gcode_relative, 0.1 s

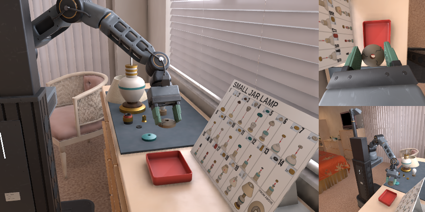R -282 -520 161, -58 -9 -81, -16 99 1, 56. Base. Camera -1107 -350 498, 93 -16 -33, -17 -99 0

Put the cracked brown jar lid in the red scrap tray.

G91 G1 X-13.5 Y-1.4 Z-13.0 A0.0 B0.0 C3.5 S49.3
